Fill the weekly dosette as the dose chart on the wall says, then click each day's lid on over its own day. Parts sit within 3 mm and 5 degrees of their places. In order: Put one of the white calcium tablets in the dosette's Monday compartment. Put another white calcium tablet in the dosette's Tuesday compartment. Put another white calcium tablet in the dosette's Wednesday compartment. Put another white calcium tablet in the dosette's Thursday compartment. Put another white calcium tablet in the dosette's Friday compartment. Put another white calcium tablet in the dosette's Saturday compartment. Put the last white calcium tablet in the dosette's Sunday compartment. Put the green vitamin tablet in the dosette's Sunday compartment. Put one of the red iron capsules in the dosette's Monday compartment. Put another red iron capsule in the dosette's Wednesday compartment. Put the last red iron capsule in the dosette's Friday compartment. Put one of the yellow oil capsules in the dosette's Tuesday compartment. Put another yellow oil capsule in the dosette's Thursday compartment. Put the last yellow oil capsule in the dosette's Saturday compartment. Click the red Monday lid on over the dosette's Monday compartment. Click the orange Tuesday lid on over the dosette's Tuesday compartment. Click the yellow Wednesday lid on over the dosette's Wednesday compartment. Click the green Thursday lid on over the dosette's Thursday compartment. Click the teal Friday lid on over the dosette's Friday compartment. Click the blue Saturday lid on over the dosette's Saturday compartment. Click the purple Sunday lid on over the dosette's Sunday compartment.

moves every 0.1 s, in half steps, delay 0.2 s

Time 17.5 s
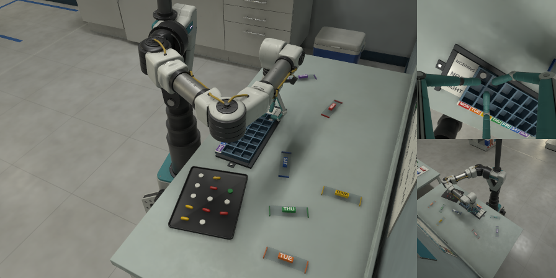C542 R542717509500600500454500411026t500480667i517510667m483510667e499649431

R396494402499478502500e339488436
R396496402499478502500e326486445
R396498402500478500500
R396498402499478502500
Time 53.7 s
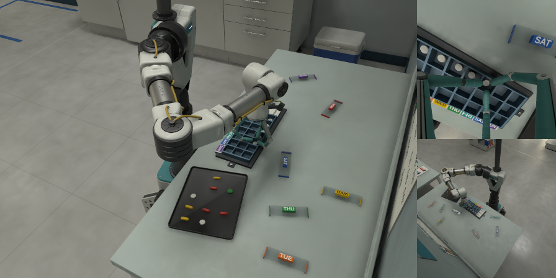C542 R528723480500600500452500412020t500484665i514508667m486508667e466649417

R482462484499494502500t500497502i502501501m498502501
R462450463499486502500t500502500i499500500m501500500
R436452437500478500500
R412464415500472500500t500503499i498499499
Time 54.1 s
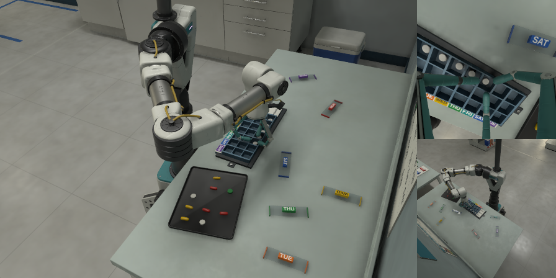C542 R526720479500600499453499412032t500477668i519511668m481511668e463647416

R398478401500470500500
R392488395499468502500
R390492393499466502500
R390494393499466502500
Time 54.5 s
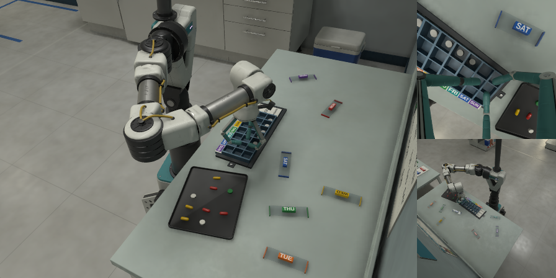C542 R516715468500600500464500407028t500480667i517510667m482510668e446645414

R390496393499466502500
R389496392499466502500e325484561
R390496393499466502500e341486569
R392498395500466500500e354492575
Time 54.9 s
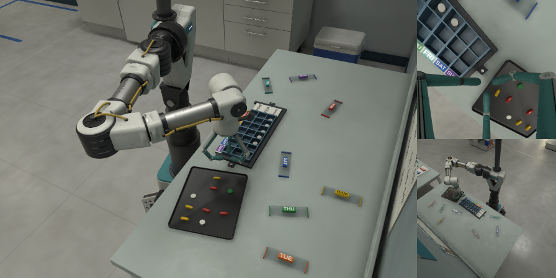C542 R497714449500600500483500401027t500480667i517510667m482510668e410641421

R398502401500468500500e377494573
R408508410500470500500
R429520430499474502500
R449528450499480502500
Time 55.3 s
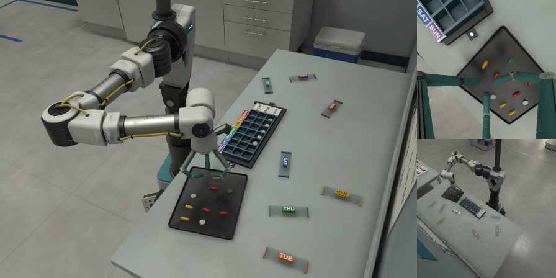C542 R480714433500600500501500400027t500480667i517510667m482510668e390640432

R471532472497486501500
R484528487
R492518497
hold
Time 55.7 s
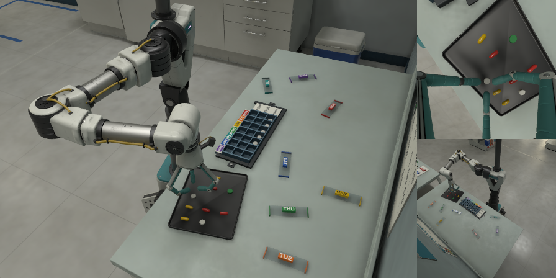C542 R473718425500600500511500401027t500480667i517510667m482510668e385639436

R499502502500500500500
hold
R501498503
hold
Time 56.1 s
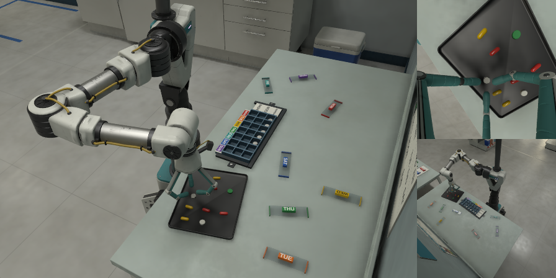C542 R472721424500600499512499401027t500480667i517510667m482510668e384639436

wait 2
R501514503
R501530503
R501540503e508506495
R501538503
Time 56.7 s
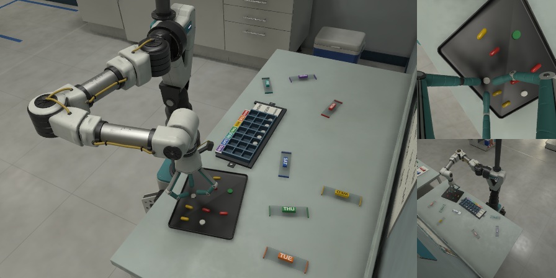C542 R472722424500600499512499401027t500480667i517510667m482510668e384639436

R501526503
hold
hold
Rt500502501i498499500m503498500
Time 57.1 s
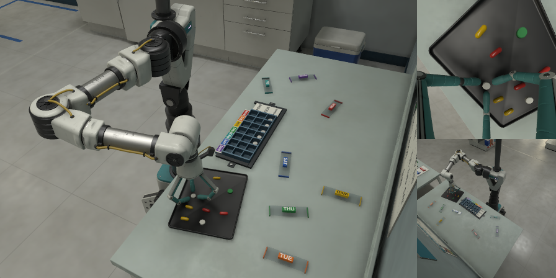C542 R472727424500600500512500401027t500481667i517510667m482510668e385640435

Rt500504501i496498500m504497500
Ri496498500m504498500
R497500501500500500500t500504501i496498500m504498500
Rt500503501i496498500m504498500
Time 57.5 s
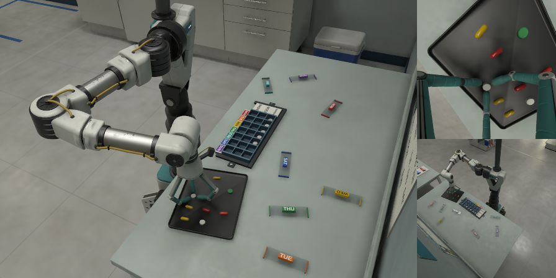C542 R472727424500600500512500401022t500484666i515509667m485509667e385640435

Rt500503501i496498500m504498500
Rt500499500i499499499m501499499
R499502502t500501499i498498498m502499498
R499500502
R499490502t500501500i498499499
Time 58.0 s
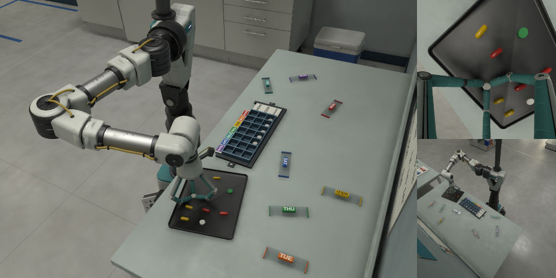C542 R472727424500600500512500401014t500487667i512507668m488507668e385640435

R502478504
R515462517500506500500
R534448536500514500500
R559436560500522500500
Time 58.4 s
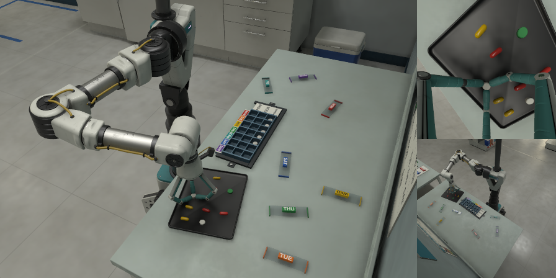C542 R472727424500600500512500401014t500487667i512507667m488507667e385639435

R579434580500528500500e575512451
R591446592500530500500
R595466597500532500500
R596482598500532500500t500502499
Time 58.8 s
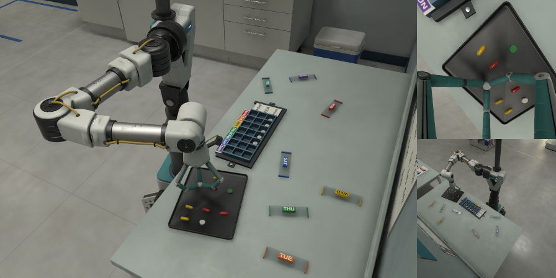C542 R481717433500600500501500400014t500487667i512507667m488507667e395641429

R598490599500534500500
R598496599500534500500
R598498599501534498500
R597498601501534498500e651508469
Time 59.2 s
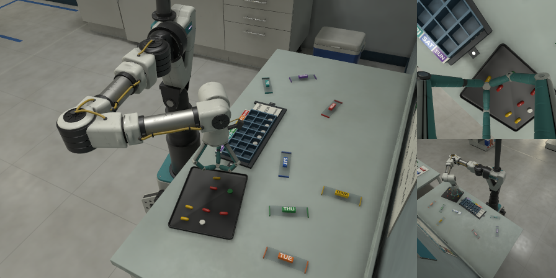C542 R497714447500600499484499401014t500487666i512507667m488507667e416642419

R596498598501534498500
R591496592501532498500
R580498583501530498500
R562506566501526498500
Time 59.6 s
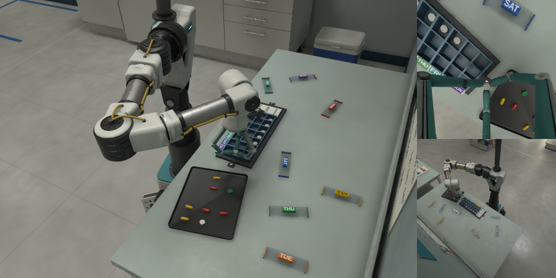C542 R512714462500600500466500406014t500487666i512507667m488507667e441644414

R544514550501520498500
R527520529500514500500
R512522515
Rm501498500
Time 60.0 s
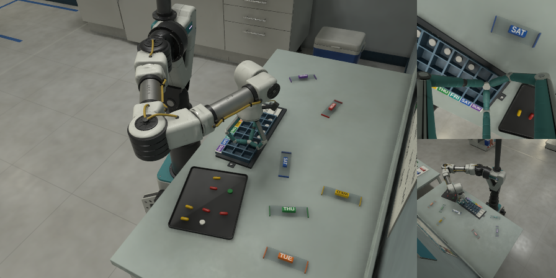C542 R521715471500600500455500411014t500487666i512507667m488507667e454645415

hold
hold
hold
hold
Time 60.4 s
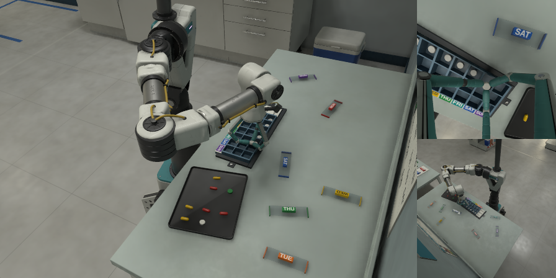C542 R523718473500600500452500412014t500487666i511507667m488506667e456646415

R499510502
R497522501
R497528501
R499526502
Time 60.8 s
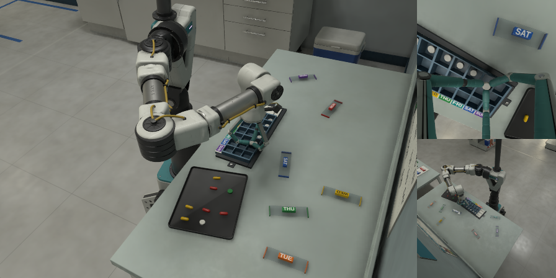C542 R523719473500600500452500412014t500487666i511507667m488506667e456646415

R499518502
Ri499499500m502500499
Rt500501500m501500500
Rt500499500i501500500m499500500
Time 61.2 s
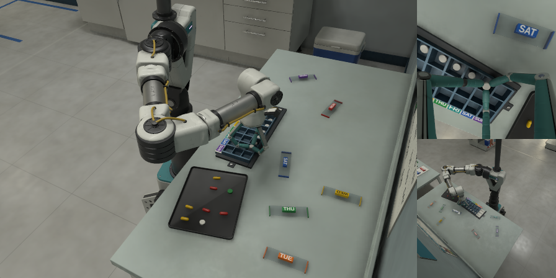C542 R523723472500600500452500412014t500487666i511507667m488506667e456647415

Rt500498500i501501500m498501500
Rt500497500i502501500
Rt500496501i503502501m497502501
Rt500496501i503502501
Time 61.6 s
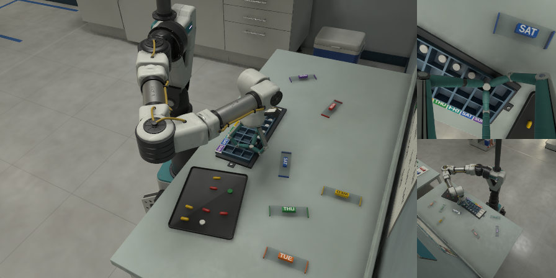C542 R523723472500600500452500412015t500487665i512507666m487507666e456647415

Rt500496502i503502501m497502502
R500498504t500494502i504502501m496502502
R500490504t500493502i504502501m495503502
R497478501t500493502i504502501m495503502
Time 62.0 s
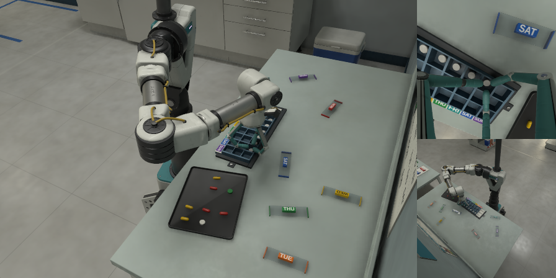C542 R523723472500600500452500412019t500485665i514509666m486507666e456647415

R485464483500498500500i501501500m496502501
R472450458500496500500t500501500m499500500
R454452427500494500500i499499500m502499499
R440462404500492500500t500502500
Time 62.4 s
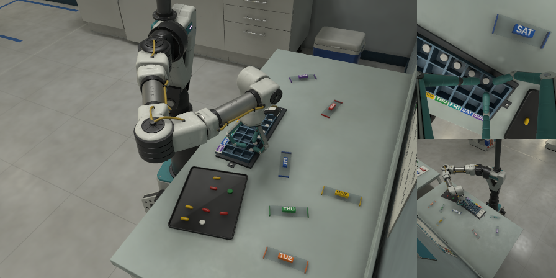C542 R522720471500600500452500412031t500478667i518511667m480510668e455647415

R430478388500492500500
R427488381498490499500m501500500
R426494378498490499500
R426496378498490499500
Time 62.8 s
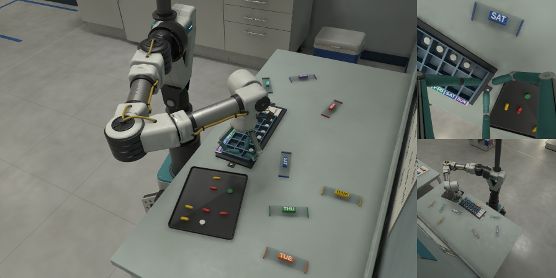C542 R514715456500600501456501410027t500480667i517510667m482509668e438644415

R425498376499490502500
R424498377499490502500e390492534
R424498377499490502500e401498536
R424496377498490499500e411500538
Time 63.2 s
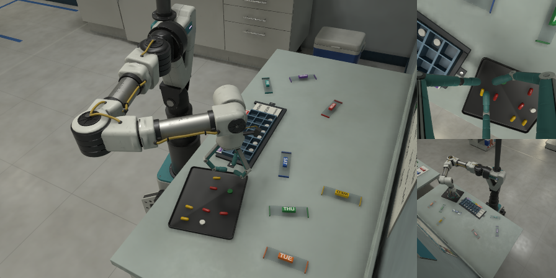C542 R502714437500600500461501408027t500480667i517510667m483510668e417642419

R424498377498490499500
R426498378498490499500
R431502386499492502500
R437508398499492502500
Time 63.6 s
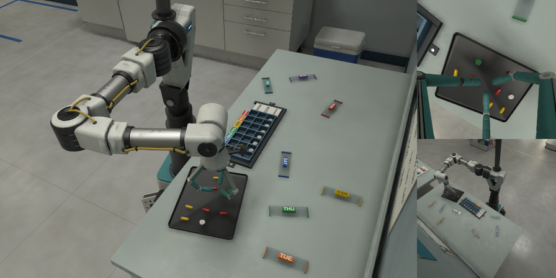C542 R489714415501600501466501406027t500480667i517510667m483510668e400641425

R451520421499494502500
R463530443497494501500
R479532470
R488528485
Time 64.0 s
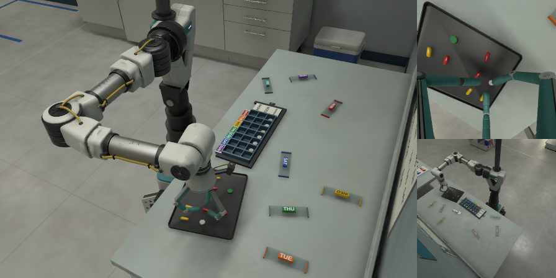C542 R481716402500600501469501405027t500480667i517510667m483510668e396640428

hold
R497508501
hold
hold
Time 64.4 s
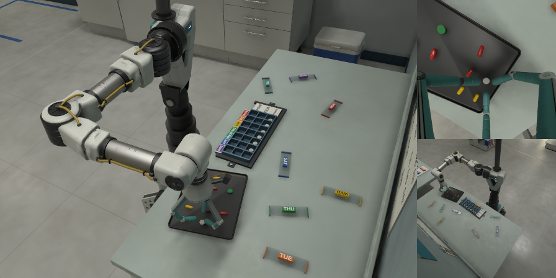C542 R479721399500600500471500404027t500480667i517510667m483510668e395640428

hold
hold
R500512504
R501526506501500498500
R501536506e504510498
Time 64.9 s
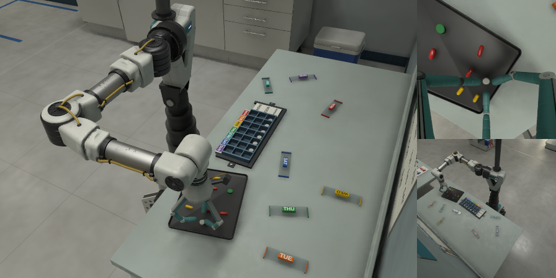C542 R479722399500600500471500404027t500480667i517510667m483510668e395640428

R500534504e507508497
R500522504500500500500
R499510502
hold
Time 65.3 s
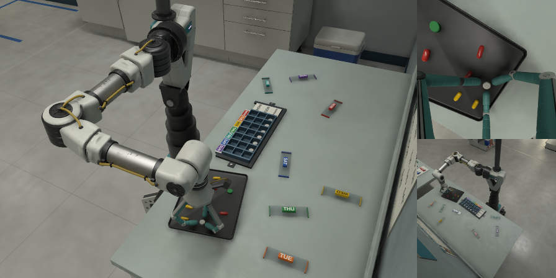C542 R480727399500600500471500404027t500480667i517510667m483510668e395641428

R499502502t500502501i498499500m503499500
Rt500504501i496498500m504498500
Rm504498500
Rt500504501i496498500m504498500
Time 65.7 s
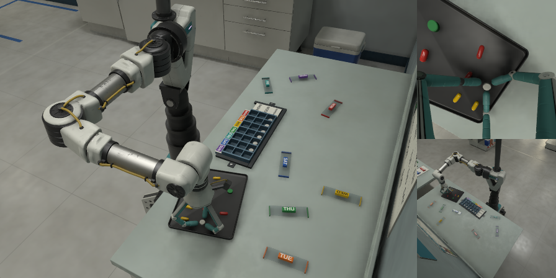C542 R480727399500600500471500404022t500483667i515509667m485509667e396641428

Rt500504501i496498500m504498500
Rt500504501i496498500m504498500
Rt500499501i499500500m501500500
Rt500500499i497498498m503498498
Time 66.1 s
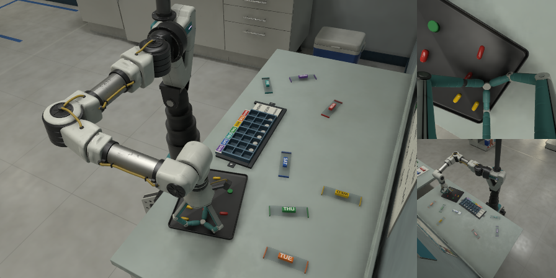C542 R480727400500600500471500404014t500488667i512507668m488507668e396641428

R499500502
R499490502
R501478506i498499499m502499499
R510460521500502500500
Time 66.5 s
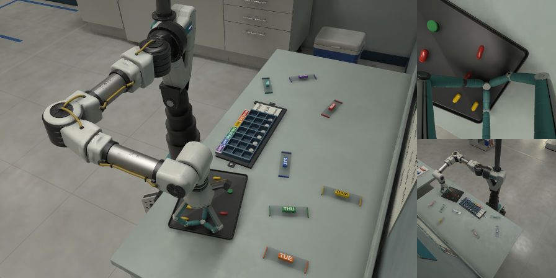C542 R480727399500600500471500404014t500487666i512506667m488506667e396641428

R521446542500504500500
R537436569500506500500
R551434590500508500500t500502500
R560446606500510500500
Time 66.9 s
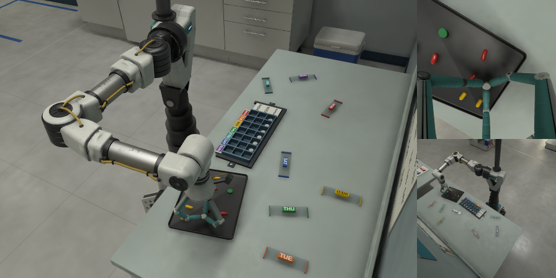C542 R482721404500600500469500405014t500487666i512506667m488506667e396640428

R564464611500510500500
R565482613500510500500
R565490613500510500500
R564496615502510501500
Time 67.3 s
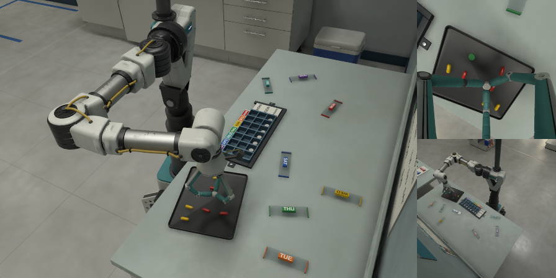C542 R492714420500600500464500407014t500487667i512506667m488506667e403640424

R564496615502510501500
R564498615502510501500
R565496613501510498500
R565496613501508498500e601508472
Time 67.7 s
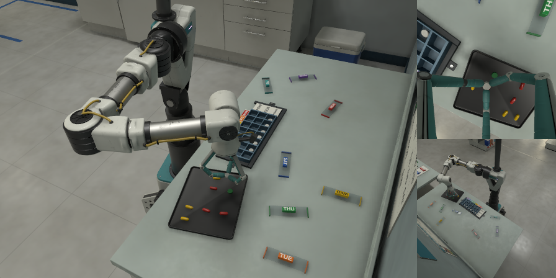C542 R501714435500600500460500408014t500487667i512506667m488506667e412641420

R563496612501508498500
R560496606500508500500
R552498596500508500500
R541506577500508500500
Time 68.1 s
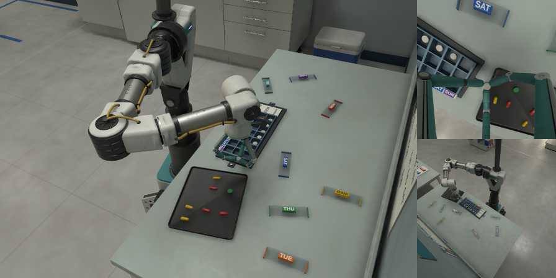C542 R513714454500600500455500411013t500487667i512506667m488506667e433643415

R529512554501506498500
R516518534
R507520519
R502516508
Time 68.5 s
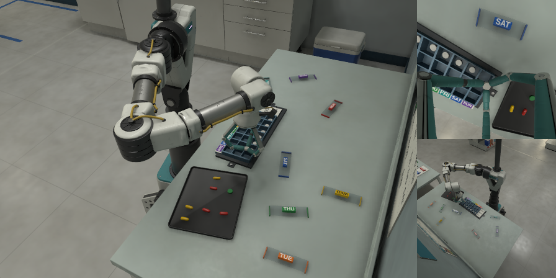C542 R518716464500600500452500412013t500487667i512506667m488506667e445644414

hold
hold
hold
hold
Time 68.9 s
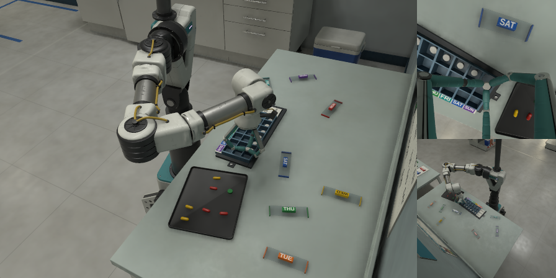C542 R519718464501600501452501412013t500487667i512506667m488506667e445645414

R498512503499500502500
R498524503t500502498i498500499m502500499
R498530503
R499528502
hold
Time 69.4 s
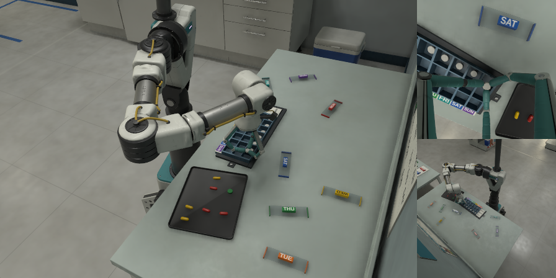C542 R519720464500600500452500412014t500488666i512507667m488507667e446646414

R499508502t500501500m502499500
Rt500501500i499500500m501500500
Rt500499500i501500500m499500500
Rt500498500i501501500m499501500
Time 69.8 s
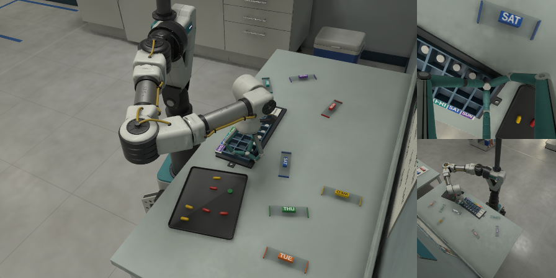C542 R519723464500600500452500412014t500488666i512507667m488507667e446647414

Rt500497500i502501500m498501500
Rt500497500i503502500m497502500
Rt500497501i503502501m497502501
Rt500497501
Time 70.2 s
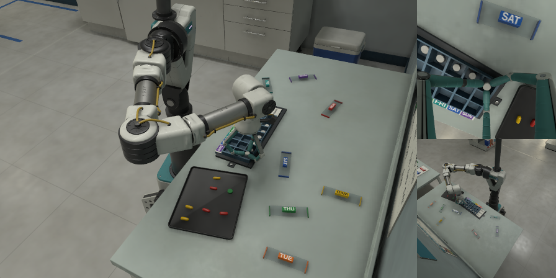C542 R519723464500600500452500412016t500487665i513508666m487507666e446647414

R498498503t500495501i504502501m497502501
R498490503t500494501i504502501m496502501
R497478501500502500500i504502502
R493462486500510500500t500498501m498501501
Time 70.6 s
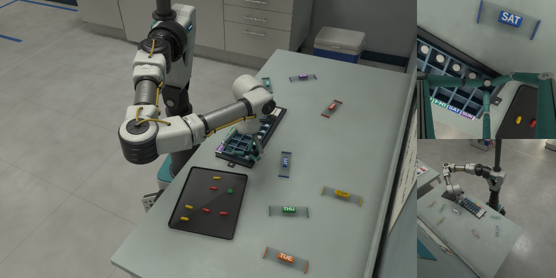C542 R519723464500600500452500412025t500482665i517510666m484510667e446646414

R484450466498520499500t500500501i499500500
R470452440498532499500m501500500
R459462419499540502500t500500501i499499500
R454476406500544500500
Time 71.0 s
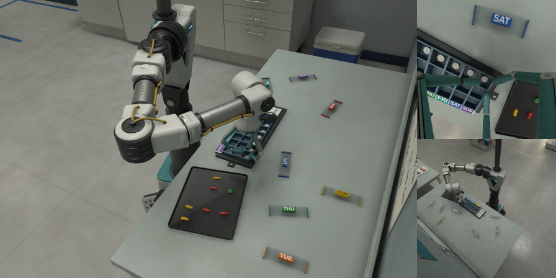C542 R517718461500600500447500415028t500480667i518511668m482510667e443645414

R451488399499546502500
R451494399500546500500
R450496401500546500500
R454502406500544500500
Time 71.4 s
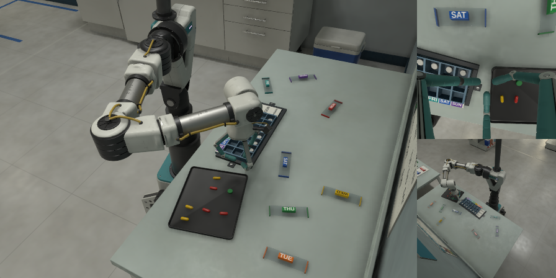C542 R511714447500600500429500430027t500480667i517510668m483510667e429643416

R459508416497542501500
R469520434497536501500
R475530453497528501500
R484532473500518500500
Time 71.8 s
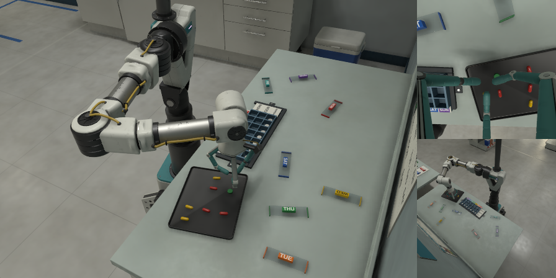C542 R504715432500600500414500448027t500480667i517510668m483510667e417642419

R491528487
R497518498
hold
hold
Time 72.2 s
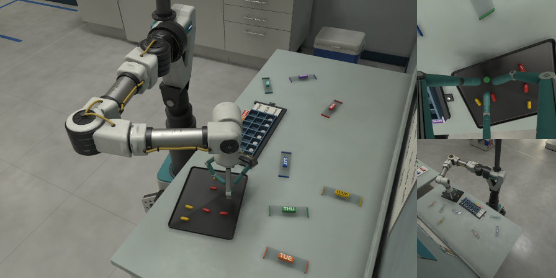C542 R501720427500600500409500457027t500480667i517510668m483510667e413641420

hold
hold
R501512503
R503528502498500499500
R502538501
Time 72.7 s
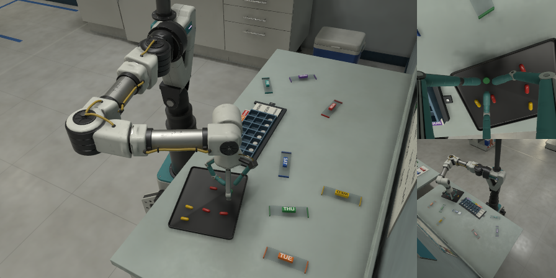C542 R501721427500600500409500458027t500480667i517510668m483510667e413641420

R502536501
R499524502
hold
hold
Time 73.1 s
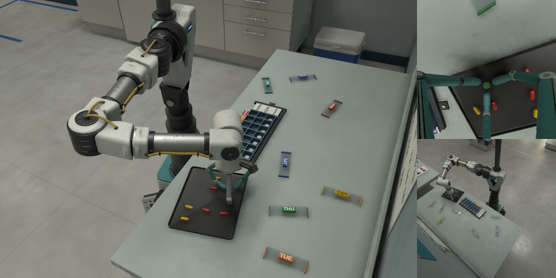C542 R502727427500600500409500458027t500480667i517510668m483510667e414642420

R499502502t500502501i497498500m502498500
Rt500504501i496497500m504497500
R499502502499500502500t500504501i496498500
Rt500504501i496498500m504498500
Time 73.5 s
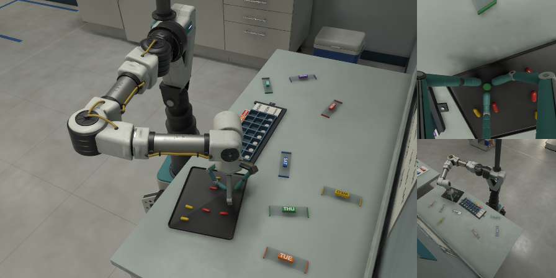C542 R502727427501600500409500458024t500482667i516509667m484509667e414642420

Rt500504501i496498500m504498500
Rt500504501i496498500m504498500
Rt500499501i499500500m501500500
Rt500501499i497498498m503498498
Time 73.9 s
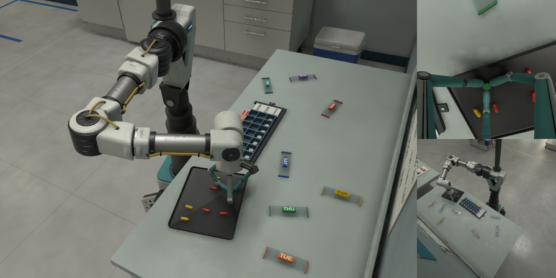C542 R502727427500600499409500457014t500488667i512507668m488507668e414642419

R496500502
R496490502
R497478505t500501500i497499499m503499499
R503462521500492500500
R508448543500482500500
R515438572500468500500
